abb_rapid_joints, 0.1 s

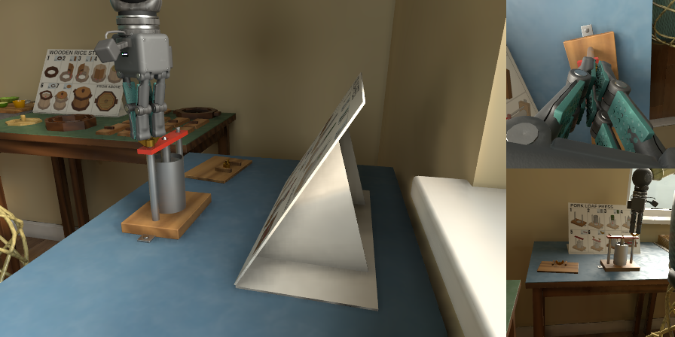R joints 107 33 63 128 -89 -67 41, 533 -28 190, 0 0 -100, -78 62 0, 3. Torso joints 696. Base. Camera 739 -646 329, -5 95 -32, 100 5 0
MoveAbsJ [107.3,32.5,63.2,128.0,-88.9,-67.4,40.5], vmax, fine, tool0;
g_MoveTo 3.2;
Set_torso [695.9];
Set_base [0.0,0.0,0.0];

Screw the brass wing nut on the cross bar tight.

MoveAbsJ [107.6,32.5,62.8,128.2,-89.3,-66.5,66.2], vmax, fine, tool0;
g_MoveTo 0.2;
Set_base [0.1,0.0,0.0];
